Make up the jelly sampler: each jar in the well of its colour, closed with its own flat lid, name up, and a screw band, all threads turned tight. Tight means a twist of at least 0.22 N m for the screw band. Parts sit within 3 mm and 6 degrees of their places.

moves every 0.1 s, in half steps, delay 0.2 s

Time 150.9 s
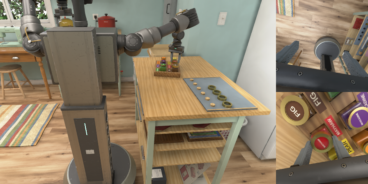C528 R574614586500600500419500559050e574526528 L361550602500600500600500505110e338483542

hold
hold
R502502499498500501510
R502502499498500501509
hold
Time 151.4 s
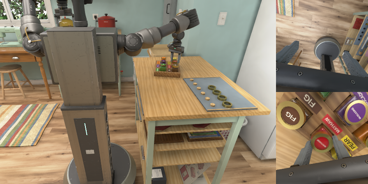C528 R574614586500600501424500565050e575526527 L361550602500600500600500505110e338483542

hold
hold
R499500498
R499500498500478500500
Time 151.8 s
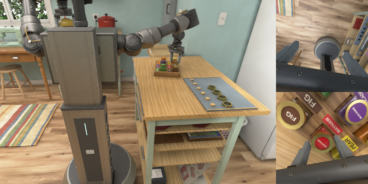C528 R574614586500600500424500565059e574526528 L361550602500600500600500505110e338483542

R497500499500438500500
R498498501500406500500
R498498501500392500500
R497498499500390500500
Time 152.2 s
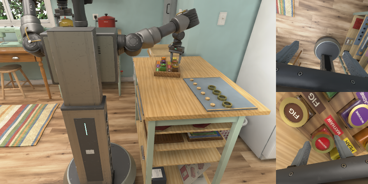C528 R574614586500600500418500557059e574526528 L361550602500600500600500505110e338483542

R497498499500390500500
R499500498500390500500
R500500500500390500500
R500498500502390499500
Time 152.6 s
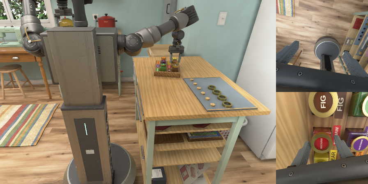C528 R574614586500600500402500480059e572522528 L361550602500600500600500505110e338483542

R500498500500392500500
R500498500500390500500
R500500500500390500500
R500500500500390500500
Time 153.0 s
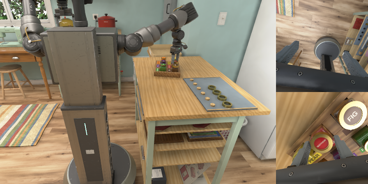C528 R574614586500600500442500419059e571518529 L361550602500600500600500505110e338483542

R500498500500390500500
R500498500500414500479
R499498498500452500500
R499500498
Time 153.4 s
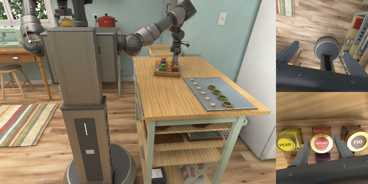C528 R574614586500600500513500401059e568514531 L361550602500600500600500505110e338483542

hold
hold
hold
R500500500500522500500
R500500500500562500500
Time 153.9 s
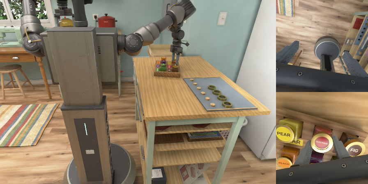C528 R574614586500600500534500406049e567513531 L361550602500600500600500505110e338483542

R500500500500594500500
R500500500502608499500
R499500498502610499500
R499502498500610500500
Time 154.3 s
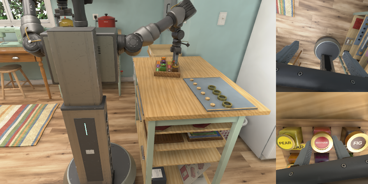C528 R574614586500600499500499400049e568515531 L361550602500600500600500505110e338483542

R499502498500610500500
R499502498500610500500
R499502498500610500500
R499502498501610502500
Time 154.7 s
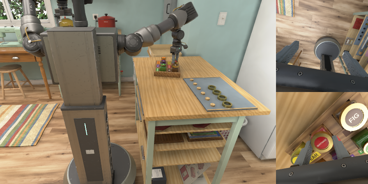C528 R574614586500600500439500421049e571519529 L361550602500600500600500506110e338483542

R499502498501610502500
R499502498500608500500
R499502498498604501500
R499502498500594500500
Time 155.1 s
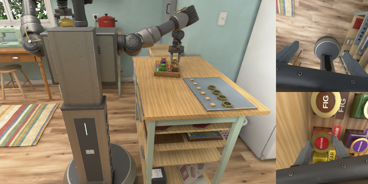C528 R574614586500600500401500484049e573523528 L361550602500600500600500505110e338483542

R499502498500576500500
R500500500500556500500
R501500502500540500500
hold
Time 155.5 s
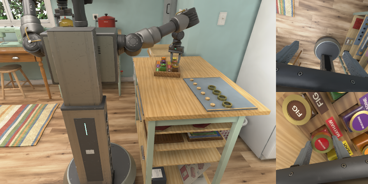C528 R573614586500600500414500552050e574525528 L361550602500600500600500505110e338483542

R500500500500508500500
hold
hold
R499500498500502500514
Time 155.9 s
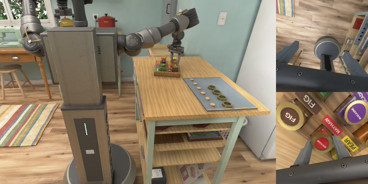C528 R574614586500600500425500566050e574526528 L361550602500600500600500505110e338483542

hold
hold
R500500500500500500500
R500482500
R500450500e488462495
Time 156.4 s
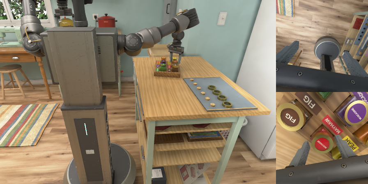C528 R574614586500600500425500566064e574526528 L361550602500600500600500505110e338483542

R512434483500488500500e486442476
R532448448500470500500e496444446
R549476415500454500500e510464421
R560496401500448500500e516478412
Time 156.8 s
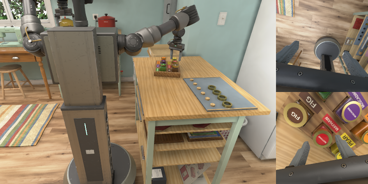C528 R574607585500600500423500564064e573520526 L361550602500600500600500506110e338483542

R562508400500446500500
R561514403499446498500
R558516402497448499500
R560516401497446499500
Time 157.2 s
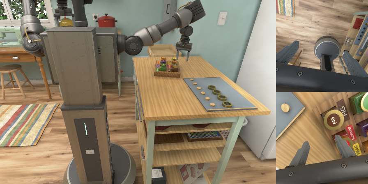C528 R585604568500600501407499536064e575515509 L361550602500600500600500505110e338483542

R560516401499446498500
R560520401499446498500
R560522401499448498500e489480450
R558522402497448499500
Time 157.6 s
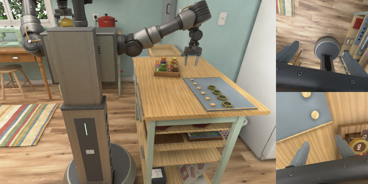C528 R597607549500600501400500500064e577515494 L361551602500600500600500506110e338483542

R559522404499446498500
R559524404500446500500
R559528404500446500500
R558532404499448498500
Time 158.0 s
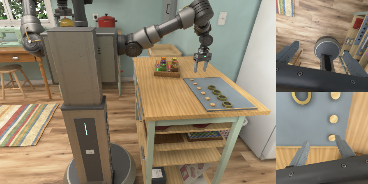C528 R608612530500600500406500465064e575512484 L361550602500600500600500505110e338483542

R550534417499452498500
R538534437499458498500
R522526464500472500500
R510514484500486500500
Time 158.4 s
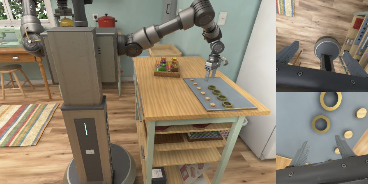C528 R619618511500600500425500434064e575513479 L361550602500600500600500505110e338483542

hold
hold
hold
hold
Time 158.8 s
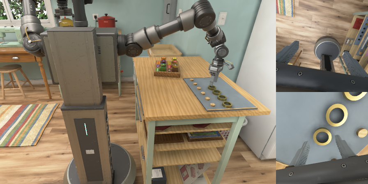C528 R622622506500600501434500425064e576515479 L361550602500600500600500505110e338483542

R500522500
R501542497
R501546497
R502530499
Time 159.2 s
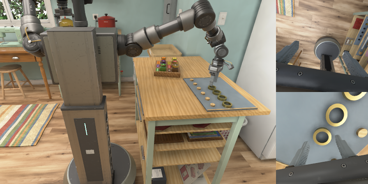C528 R622623506500600500434500425064e576516479 L361550602500600500600500505110e338483542

R498516501
R498506501499500498474
hold
hold
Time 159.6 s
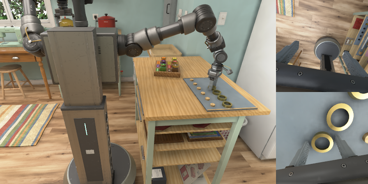C528 R622630506500600500434500425064e578520480 L361550602500600500600500505110e338483542

hold
R500496500
R500478500
R496456502500494500500
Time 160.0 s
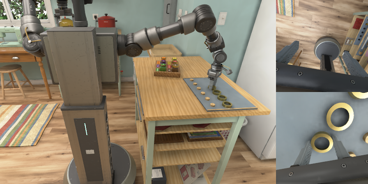C528 R622630506501600500434500425050e578520480 L361550602500600500600500505110e338483542

R482438513500460500500
R465434529501420502500
R449442541500396500500
R440456550500392500500
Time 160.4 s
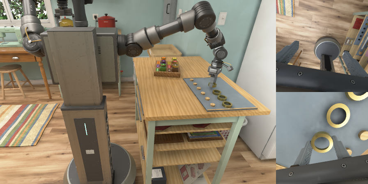C528 R621623507501600500441500419050e576515480 L361550602500600500600500505110e339483542

R435466554500394500500
R434472555499392503500
R434476555499394503500
R430478557501392502500
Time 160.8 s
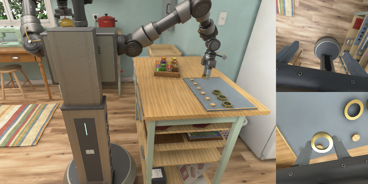C528 R610613516501600500509500400050e569503485 L361550602500600500600500506110e338483542

R430480557500392500500
R432482556500392500500
R432486556500392500500e469468549
R431488559501392502500e478478536
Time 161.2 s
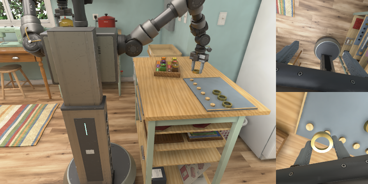C528 R597609527500600500573500432050e564495493 L361550602500600500600500505110e339483542

R430490557501392502500e498498510
R430490557501394502500e512512496
R430492557500392500500e511512508
R430492557498392501500e510514520
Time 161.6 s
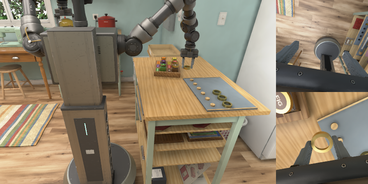C528 R583606539500600500600500499050e560490500 L361551602500600500600500506110e338483542

R431494559498394501500e503508532
R429496560501392502500e503510538
R431498559500392500500e500508545
R430500557500392500500
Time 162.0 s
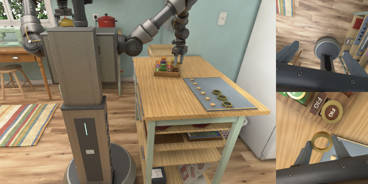C528 R570605550500600500575500566050e561493503 L361550602500600500600500505110e338483542

R430504557500392500500e491510558
R434508555501394502500e493512557
R444514545501408502500e494514552
R461516533501428502500
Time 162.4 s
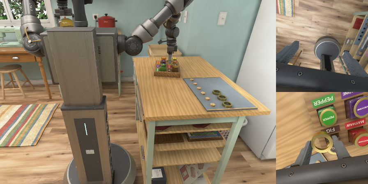C528 R556605562501600500511500599050e560494514 L361550602500600500600500505110e338483542

R479512517500460500500
R494504505500484500500
hold
hold
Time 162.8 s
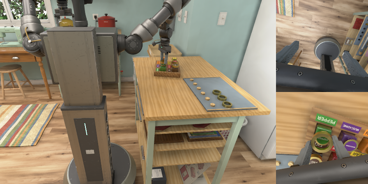C528 R548608569500600500461500592050e559496523 L361551602500600500600500505110e338483542

hold
R501510502
R503518501
R503522501
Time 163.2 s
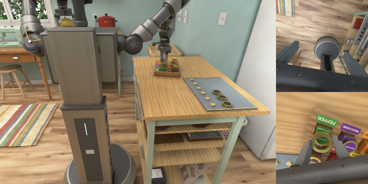C528 R548608569500600500460500592050e559496523 L361550602500600500600500505110e338483542

R502520499
R500516500
R500514500500506500500
R500508500500544500500
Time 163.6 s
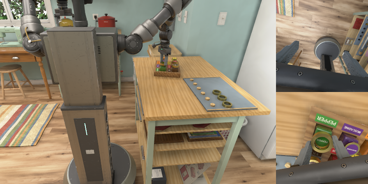C528 R548611569500600500460500592050e560498525 L361550602500600500600500505110e338483542

R498504501500586500500
R500506500500614500500
R500506500501620502500
R500504500501620502500
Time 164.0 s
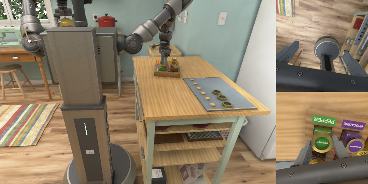C528 R548613569501600500486500599050e561500525 L361550602500600500600500506110e338483542

R500504500500622500500
R500504500500620500500
R500504500502620499500e506508499
R500504500502622499500
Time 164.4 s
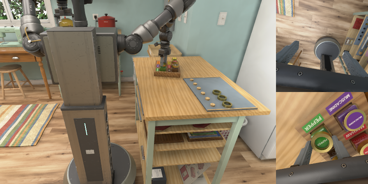C528 R548613569500600500562500578050e563502524 L361550602500600500600500505110e338483542

R500504500500620500500
R500504500500622500500
R500504500500620500500
R500504500500620500500
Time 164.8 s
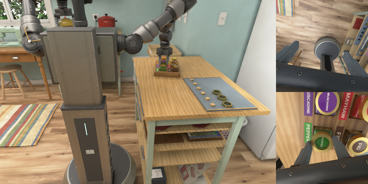C528 R548613569500600500600500509050e564503523 L361550602500600500600500506110e338483542

R500504500500622500500
R500504500500622500500
R500504500500620500500
R500504500500620500500
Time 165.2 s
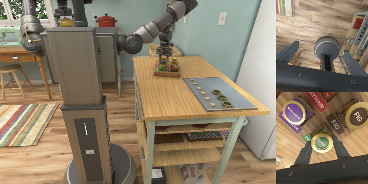C528 R548613569500600500582500443050e566506523 L361550602500600500600500505110e338483542

R502504499500620500500e503506501
R502504499500620500500
R502504499500622500500
R502504499500620500500
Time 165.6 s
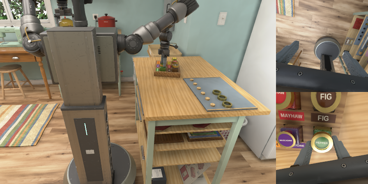C528 R548613569500600500505500400050e567507522 L361550602500600500600500505110e338483542

R502504499500620500500
R500504500500620500500
R500504500500622500500
R502504499500622500500
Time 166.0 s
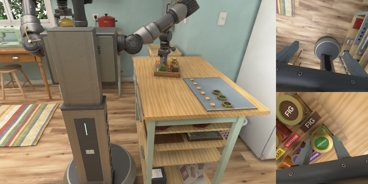C528 R548613569500600500432500427050e568509522 L361550602500600500600500506110e338483542

R502504499500622500500
R502504499500620500500
R500504500500612500500
R500504500500576500500
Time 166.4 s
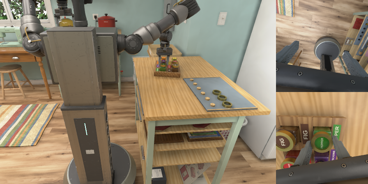C528 R548614569500600500400500500050e570511521 L361550602500600500600500505110e338483542

hold
R500502500500508500500
hold
hold
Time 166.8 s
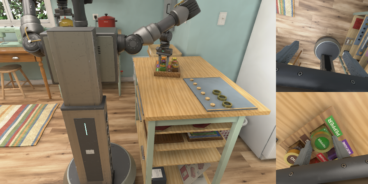C528 R548614569500600500413500550050e571512521 L361550602500600500600500505110e338483542

R500502500500500500510
R500502500500500500509
hold
hold
hold
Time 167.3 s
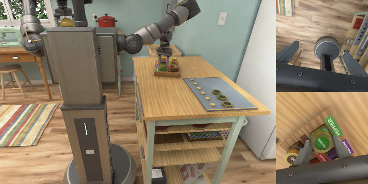C528 R548614569500600500414500550059e571512521 L361550602500600500600500505110e338483542

hold
R499500498500476500500
R500500500500432500500
R500500500500396500500
R500498500500382500500
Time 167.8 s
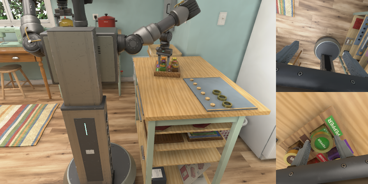C528 R548614569500600500411500547059e571512521 L361550602500600500600500506110e338483542

R499498498500380500500
R500498500500380500500e490486503
R500500500500378500500
R500500500500378500500
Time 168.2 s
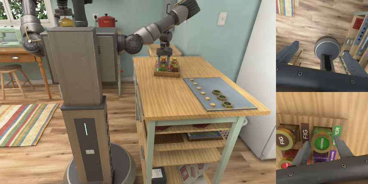C528 R548614569500600500403500474059e570511521 L361550602500600500600500505110e338483542

R500500500500378500500
R500500500500380500500
R499500498500380500500
R499498498500378500500
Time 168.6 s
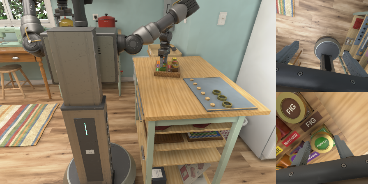C528 R548614569500600500454500411059e568509522 L361550602500600500600500505110e338483542

R500498500500378500500
R500498500500380500500
R500500500500404500479
R500500500500446500500
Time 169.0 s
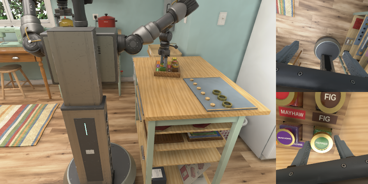C528 R548614569500600500523500403059e567507522 L361550602500600500600500505110e338483542

hold
hold
R500500500502524499500
R500500500502564499500
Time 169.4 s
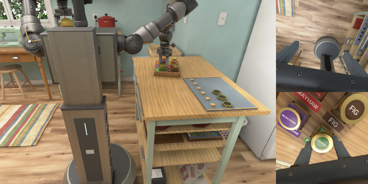C528 R548614569500600500570500429050e566506523 L361550602500600500600500505110e338483542

R500500500500598500500e502502499
R500500500500612500500
R500500500500614500500
R500500500500614500500
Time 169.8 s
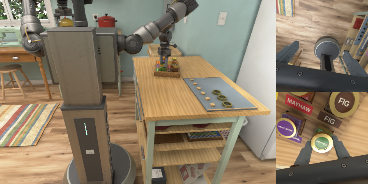C528 R548614569500600500541500409050e567507523 L361550602500600500600500505110e338483542

R500500500500616500500
R500500500500614500500
R502500499502614499500
R500500500502614499500
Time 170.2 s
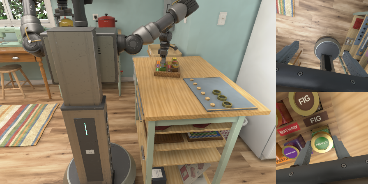C528 R548614569500600500465500406050e568508522 L361550602500600500600500505110e338483542

R500502500500616500500
R500502500500614500500
R502502499500608500500
R500500500500596500500
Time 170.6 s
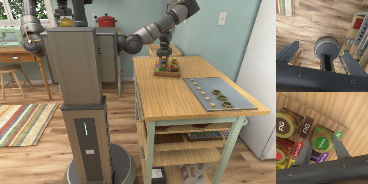C528 R548614569500600500414500449050e569510522 L361550602500600500600500505110e338483542

R500500500500576500500
R502500499499558498500
R502500499500536500500
R502500499500518500500
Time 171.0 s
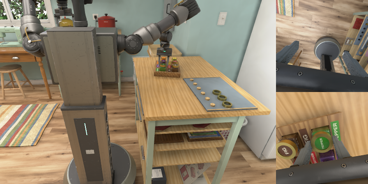C528 R548614569500600500402500521050e570512521 L361550602500600500600500505110e338483542

hold
hold
hold
R501500502502504499514
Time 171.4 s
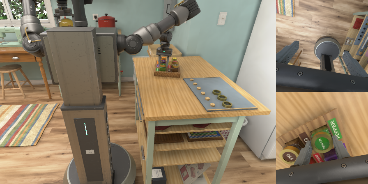C528 R548614569500600500406500535049e571512521 L361550602500600500600500505110e338483542

hold
hold
hold
R499482498
R499448498
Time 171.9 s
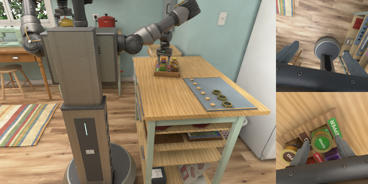C528 R548614569500600500407500537063e571512521 L361550602500600500600500505110e338483542

R517434480499492498500e492462457
R546452453499478498500e510482426
R570482425498466501500e528510403
R583502414499462503500e533524395
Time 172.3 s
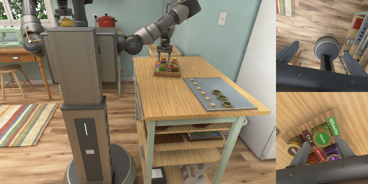C528 R549606568500600500407500536063e570508517 L361551602500600500600500505110e338483542

R586512413500460500500e521516398
R583516412499460498500
R580514413499462498500
R580514413499462498500
